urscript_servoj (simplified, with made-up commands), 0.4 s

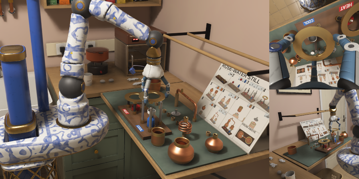R joints -58 12 -85 117 15 63 -76, 394 -114 182, 2 1 -100, 74 67 2, 110, tips 0 -64 147, 55 31 147, -54 31 147. Torso joints 540. Base. Camera -116 -1215 708, 33 86 -38, 94 -35 3
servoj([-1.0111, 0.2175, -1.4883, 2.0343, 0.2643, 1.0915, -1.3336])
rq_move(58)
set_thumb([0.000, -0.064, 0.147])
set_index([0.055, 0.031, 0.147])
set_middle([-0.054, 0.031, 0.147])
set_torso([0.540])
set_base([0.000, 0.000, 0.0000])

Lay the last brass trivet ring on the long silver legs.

servoj([-0.9614, 0.2292, -1.4526, 2.0561, 0.2729, 1.0632, -1.3587])
rq_move(85)
set_thumb([0.000, -0.042, 0.146])
set_index([0.025, 0.016, 0.145])
set_middle([-0.024, 0.013, 0.144])
